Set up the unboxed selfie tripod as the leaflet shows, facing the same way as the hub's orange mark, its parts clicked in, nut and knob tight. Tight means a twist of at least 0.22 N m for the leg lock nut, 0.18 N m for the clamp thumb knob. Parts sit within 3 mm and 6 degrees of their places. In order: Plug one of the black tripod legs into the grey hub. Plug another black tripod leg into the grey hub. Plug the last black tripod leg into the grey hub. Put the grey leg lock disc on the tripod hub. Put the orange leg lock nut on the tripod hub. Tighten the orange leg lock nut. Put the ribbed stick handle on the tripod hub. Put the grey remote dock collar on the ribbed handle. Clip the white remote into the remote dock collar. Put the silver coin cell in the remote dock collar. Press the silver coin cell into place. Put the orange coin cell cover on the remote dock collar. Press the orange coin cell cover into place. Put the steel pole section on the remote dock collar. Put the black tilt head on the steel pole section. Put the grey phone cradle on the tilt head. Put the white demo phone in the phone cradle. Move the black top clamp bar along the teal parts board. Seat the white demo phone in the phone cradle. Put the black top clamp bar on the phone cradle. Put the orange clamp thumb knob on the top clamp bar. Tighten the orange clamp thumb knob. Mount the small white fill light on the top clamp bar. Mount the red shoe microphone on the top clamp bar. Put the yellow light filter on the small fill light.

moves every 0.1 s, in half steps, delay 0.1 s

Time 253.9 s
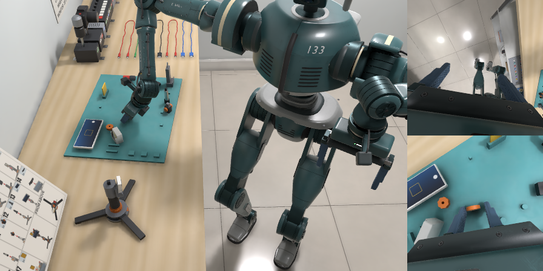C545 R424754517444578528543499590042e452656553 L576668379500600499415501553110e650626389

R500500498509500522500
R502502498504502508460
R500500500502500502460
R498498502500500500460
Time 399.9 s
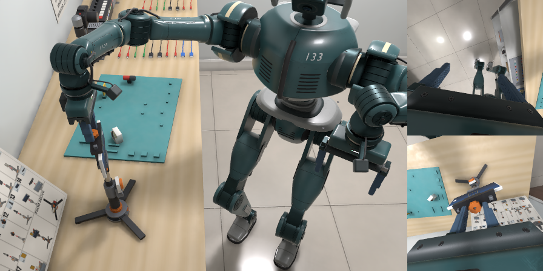C545 R429672414501600499514499401034e451638483 L576673379500600499415500553110e650631389

R500500500500452502500
R500500500500484500500
hold
R500500500500500500466
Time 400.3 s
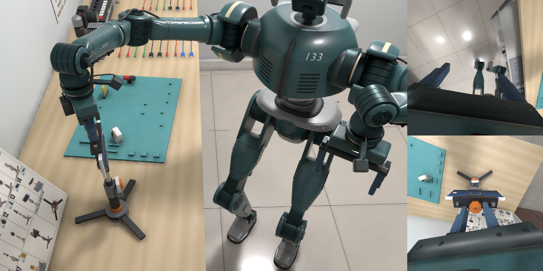C545 R429672414501600499545499411034e451639483 L576673379500600499415500553110e650631389

hold
hold
hold
R500500502500518500500
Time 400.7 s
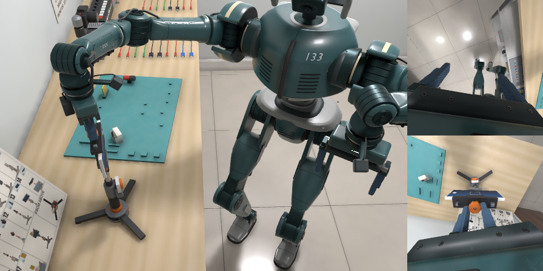C545 R429672414501600499545499411026e451639483 L576673379500600499415500553110e650631389

R500502500500556500500
R500504500500588498500
R500504500500602498500
R500504500500604498500e500496502
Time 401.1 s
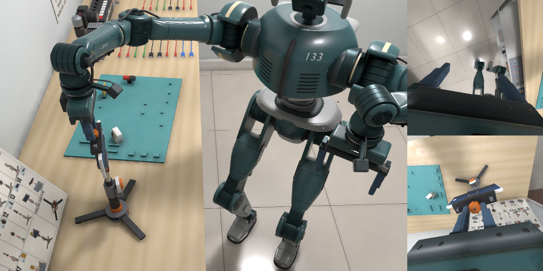C545 R429672414501600499491499400026e451639483 L576673379500600499415500553110e650631389

R500506500500604498500
R500506500500604500500
R498506498500604500500
R498506498500604500500
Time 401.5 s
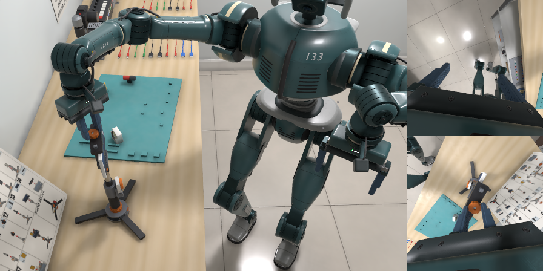C545 R429672415501600500431500428026e451638483 L576673379500600499415500553110e650631389

R498506498500604500500
R498506500500604500500e500492504
R496506500500604500500
R498506500500604500500
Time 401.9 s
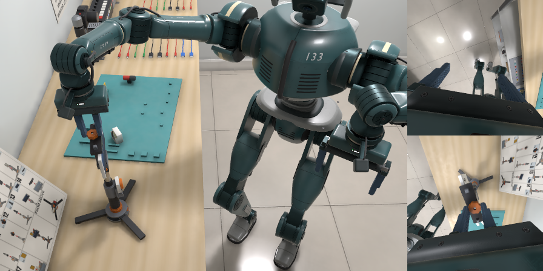C545 R429672414501600500400501496026e451637483 L576673379500600499415500553110e650631389

R498504500500606500500
R496504500502604500500
R496504500502604500500
R498504500502606500500
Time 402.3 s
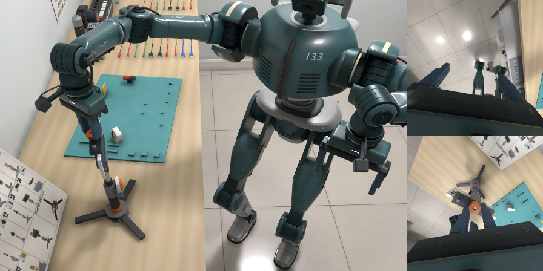C545 R429672414502600499432502574026e451636483 L576673379500600499415500553110e650631389

R498504502502604500500
R498504502502604500500
R498504500502604500500
R498504500502606500500
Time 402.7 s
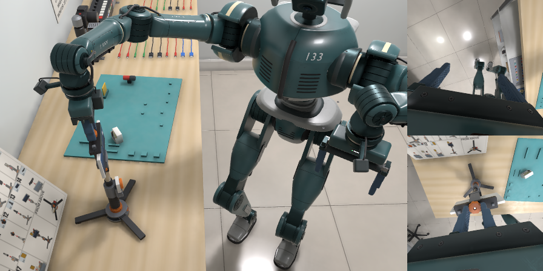C545 R429672414501600499493501600026e451636483 L576673379500600499415500553110e650631389

R498504502502604500500
R498504502500604500500e500492502
R498504500500604500500
R500504500500606498500
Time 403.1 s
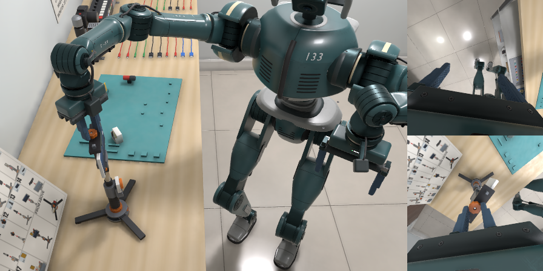C545 R429672414501600499564500577026e451635484 L576673379500600499415500553110e650631389

R498504500500606500500
R498504500500588500500
R498504500500548500500
hold
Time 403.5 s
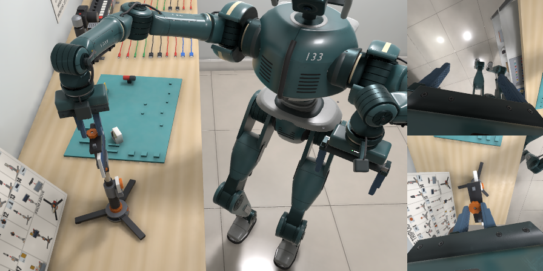C545 R429672414501600500598499520026e452634484 L576673379500600499415500553110e650631389

hold
R500500500500500500500
hold
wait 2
R498500500500500500510
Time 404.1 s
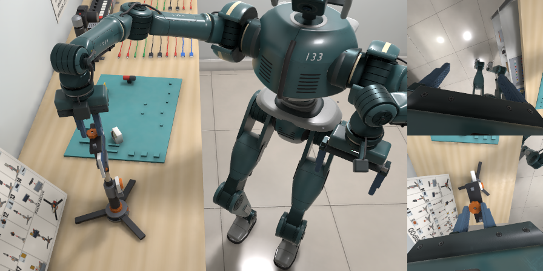C545 R429672414501600500599499517026e452634484 L576673379500600499415500553110e650631389

R498500500500500500509
hold
R500502500500472502500
R500502500500432502500
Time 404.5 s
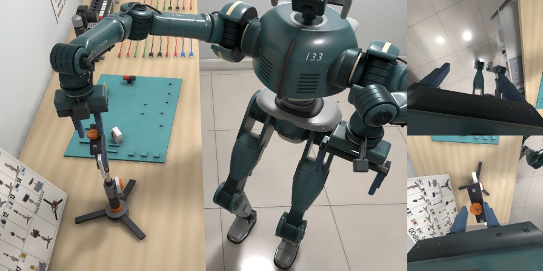C545 R429672414501600500598499519035e452634484 L576673379500600499415500553110e650631389

R500500500500404500500
R500498500500396500500
R500498498500396502500
R500500500500396502500
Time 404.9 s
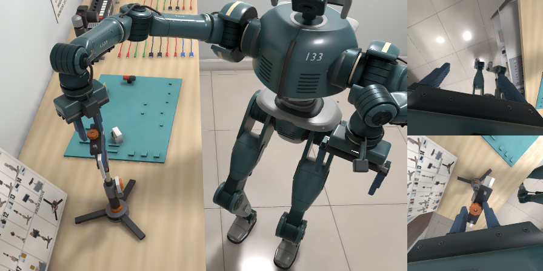C545 R429672414501600500563500577035e451635484 L576673379500600499415500553110e650631389

R500502500500396502500
R500500500500396500500
R500500500500398500500
R500500500500398502500
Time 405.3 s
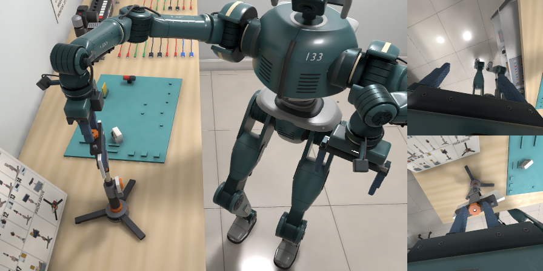C545 R429672414501600500483500598035e451637483 L576673379500600499415500553110e650631389

R500500500500396502500
R500500500500396500500
R500500500500396500500
R500500500500396502500
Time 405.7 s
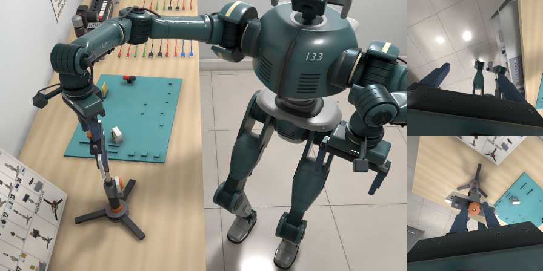C545 R429672414501600500425501567035e451637483 L576673379500600499415500553110e650631389

R500500500500394502500
R500500500500396500500
R500500498500396500500e502496500
R500500498500396500500
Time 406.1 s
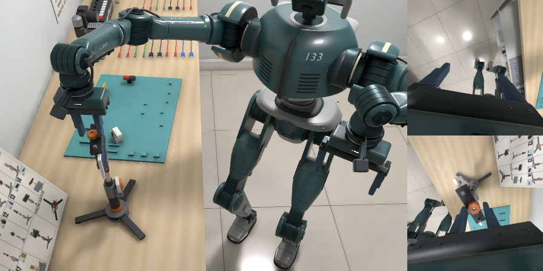C545 R429672414501600500400501496035e451638483 L576673379500600499415500553110e650631389

R500500500500396502500
R500500502500396500500
R500500500500396500500
R500500500500396500500
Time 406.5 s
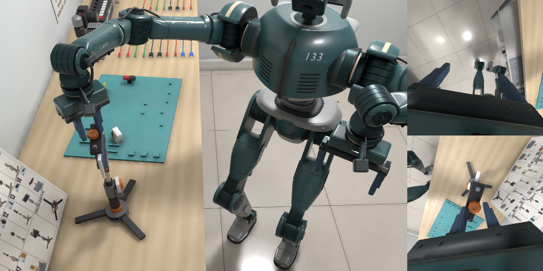C545 R429672414501600500431501427035e451638483 L576673379500600499415500553110e650631389

R500500500500396502500
R500500500500398500500
R500500500500396500500
R500500500500396500500
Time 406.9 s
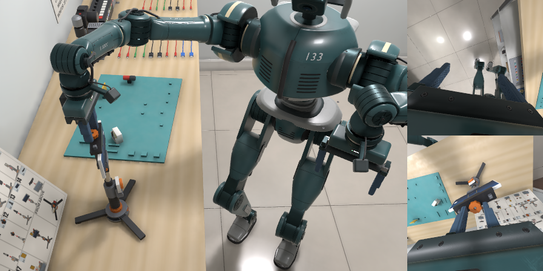C545 R429672414501600500501500400035e451639483 L576673379500600499415500553110e650631389

R500500500500424502500
R500500500500464500500
hold
R500500500500500500465
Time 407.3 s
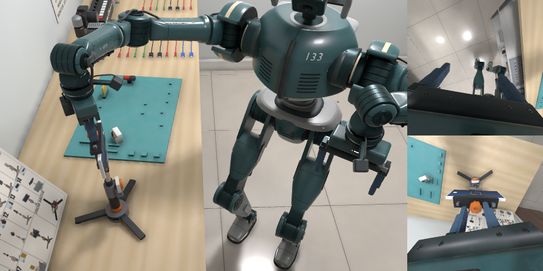C545 R429672414501600500544499410035e451639482 L576673379500600499415500553110e650631389

hold
R500500500
hold
hold
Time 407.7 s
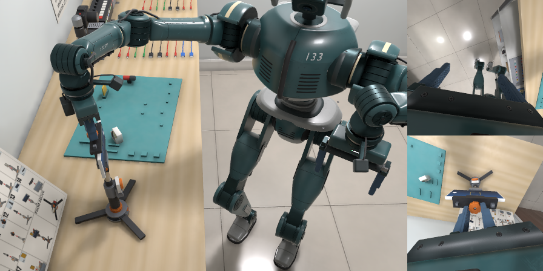C545 R429672414501600500544500410025e451639482 L576673379500600499415500553110e650631389

R500500500500526500500
R500502500500568500500
R500504500500596500500
R500504500500602500500
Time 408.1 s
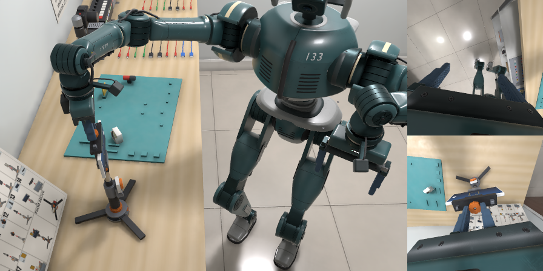C545 R429672414501600500513500401025e451639482 L576673379500600499415500553110e650631389

R498504500500604498500e502494506
R498506500500604498500
R498506500500604500500
R498504498500604500500
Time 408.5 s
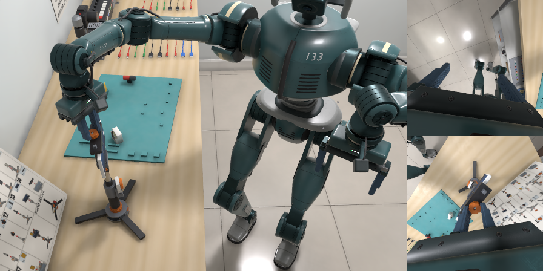C545 R429672414501600500441501419025e451638483 L576673379500600499415500553110e650631389

R498504500500606500500
R498504500500606500500
R498504500500604500500
R498504498500604500500
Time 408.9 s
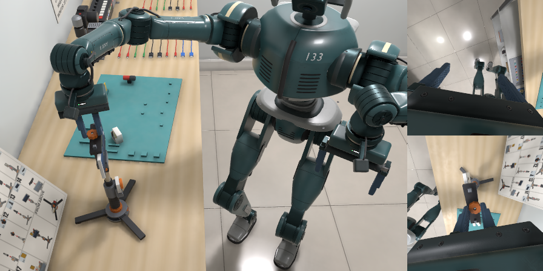C545 R429672415502600500401501483025e451638483 L576673379500600499415500553110e650631389

R498504498500604502500
R498504500500604502500
R496504500500604500500
R496504500502604500500e504490502
